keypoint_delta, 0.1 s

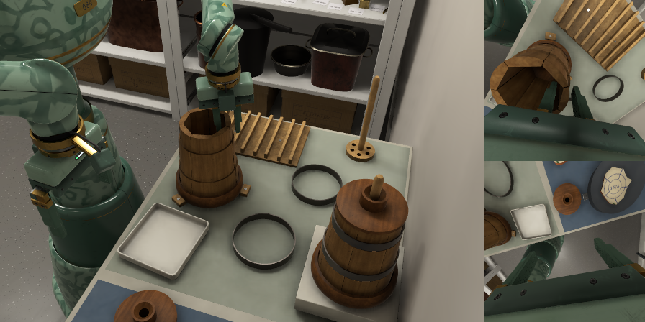R -249 543 481, -1 100 0, -38 0 -93, 110. L -31 638 778, 5 100 0, 99 -5 13, 29. Base. Camera 796, 0 69 72, 100 0 0

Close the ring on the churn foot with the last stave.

R500500500 L500500500524498503476501497 B500500500
